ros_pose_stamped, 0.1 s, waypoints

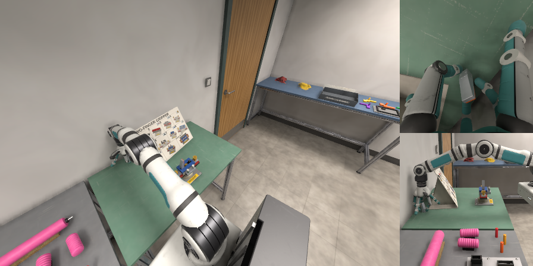R 780 -88 21, 0 0 -100, 82 -57 0, 36, tips 0 -26 146, 105 -34 136, 15 21 147, -15 21 146, -113 -36 129. Base. Camera -5 117 771, 47 -63 -63, -80 -60 0
pose: {position: {x: 0.7804, y: -0.0879, z: 0.0213}, orientation: {x: -0.886, y: -0.463, z: 0.000, w: 0.002}}
gripper: {position: 0.0356}
thumb: {thumb_x: 0.0000, thumb_y: -0.0257, thumb_z: 0.1464}
index: {index_x: 0.1053, index_y: -0.0343, index_z: 0.1358}
middle: {middle_x: 0.0155, middle_y: 0.0214, middle_z: 0.1466}
ring: {ring_x: -0.0147, ring_y: 0.0207, ring_z: 0.1462}
little: {little_x: -0.1126, little_y: -0.0364, little_z: 0.1294}
base: {forward: 0.0000, left: 0.0000, turn_left: 0.000}

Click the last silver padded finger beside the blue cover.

pose: {position: {x: 0.7805, y: -0.0880, z: 0.0220}, orientation: {x: -0.886, y: -0.463, z: -0.004, w: 0.000}}
gripper: {position: 0.0322}
thumb: {thumb_x: 0.0000, thumb_y: -0.0227, thumb_z: 0.1464}
index: {index_x: 0.1123, index_y: -0.0363, index_z: 0.1288}
middle: {middle_x: 0.0135, middle_y: 0.0183, middle_z: 0.1466}
ring: {ring_x: -0.0137, ring_y: 0.0187, ring_z: 0.1462}
little: {little_x: -0.1122, little_y: -0.0365, little_z: 0.1304}
base: {forward: -0.0003, left: 0.0002, turn_left: 0.000}
